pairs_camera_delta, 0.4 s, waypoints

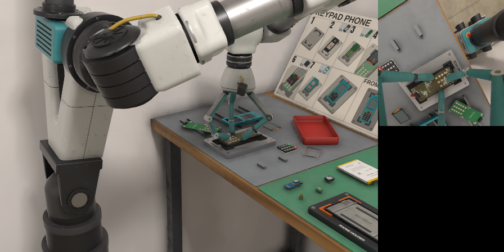R 110 49 1256, -3 94 35, -88 -19 43, 37, tips 0 -25 167, 19 10 166, -23 15 168. Camera 537, -1 -92 -39

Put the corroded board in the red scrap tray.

position x=+1 y=-12 z=-5 rotation rx=+0.2 ry=-0.3 rz=-0.6 grip=-16 thumb thumb_x=+0 thumb_y=+3 thumb_z=-1 index index_x=+0 index_y=+1 index_z=+0 middle middle_x=+4 middle_y=-4 middle_z=-2
